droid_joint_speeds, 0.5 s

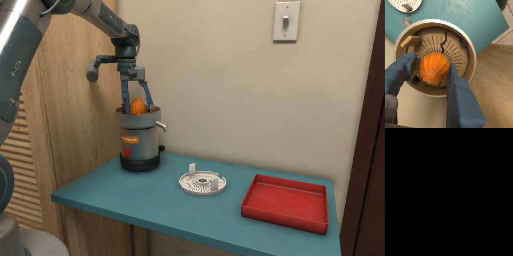R joints -2 32 77 0 71 -21, 651 20 217, 0 0 -100, -39 92 -1, 66. Torso joints 43. Camera -249 -461 439, 92 26 -28, 27 -96 0

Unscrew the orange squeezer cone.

[0.00, -0.01, 0.02, 0.01, -0.02, -0.04, 0.48, 0.000]
